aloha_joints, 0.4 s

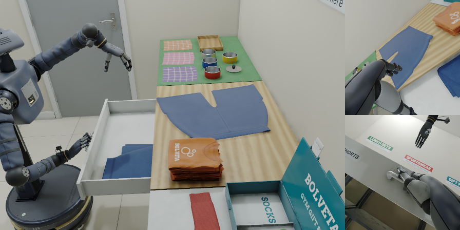R joints 27 44 -98 107 -92 -74 125, 414 -79 -3, 86 34 -39, 36 13 92, 0, tips 64 96 80, 23 80 105, 5 84 111, -13 78 106, -32 69 91. L joints 115 7 -78 65 -105 94 -123, 611 -21 435, 0 0 -100, -100 0 0, 96, tips 15 12 123, 21 -106 124, 4 -106 125, -13 -107 122, -28 -104 102. Torso joints 552. Base. Camera 918 -1390 1052, -3 83 -55, 100 0 -5
[2.007, 0.114, -1.367, 1.134, -1.835, 1.642, -2.152, 1.00, 0.015, 0.012, 0.123, 0.021, -0.106, 0.124, 0.004, -0.106, 0.125, -0.013, -0.107, 0.122, -0.028, -0.104, 0.102, 0.466, 0.760, -1.707, 1.862, -1.602, -1.294, 2.178, 0.00, 0.064, 0.096, 0.080, 0.023, 0.080, 0.105, 0.005, 0.084, 0.111, -0.013, 0.078, 0.106, -0.032, 0.069, 0.091, 0.552, 0.000, 0.000, 0.000]

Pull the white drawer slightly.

[2.008, 0.115, -1.367, 1.135, -1.835, 1.643, -2.151, 1.00, 0.015, 0.012, 0.123, 0.021, -0.106, 0.124, 0.004, -0.106, 0.125, -0.013, -0.107, 0.122, -0.028, -0.104, 0.102, 0.435, 0.752, -1.718, 1.859, -1.634, -1.327, 2.170, 0.00, 0.064, 0.096, 0.080, 0.024, 0.078, 0.104, 0.004, 0.085, 0.112, -0.013, 0.078, 0.106, -0.031, 0.066, 0.090, 0.552, 0.000, 0.000, 0.000]
